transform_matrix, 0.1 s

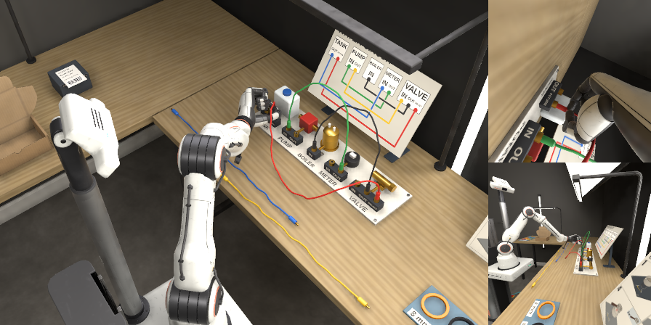R 690 480 87, 96 -11 -25, 11 99 1, 0, tips 23 56 154, 26 75 156, 9 64 91, -14 60 81, -31 58 74. Base. Camera -172 -608 1373, 36 55 -75, 81 -58 -3
matrix: -0.250 0.115 0.961 0.690 0.040 0.993 -0.108 0.480 -0.967 0.012 -0.253 0.087; gripper: 0.000; thumb: 0.023 0.056 0.154; index: 0.026 0.075 0.156; middle: 0.009 0.064 0.091; ring: -0.014 0.060 0.081; little: -0.031 0.058 0.074
base: 0.000 0.000 0.000

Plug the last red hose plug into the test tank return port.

matrix: -0.249 0.115 0.962 0.690 0.040 0.993 -0.108 0.480 -0.968 0.012 -0.252 0.087; gripper: 0.007; thumb: 0.025 0.045 0.154; index: 0.025 0.088 0.157; middle: 0.009 0.061 0.103; ring: -0.014 0.058 0.088; little: -0.029 0.055 0.082
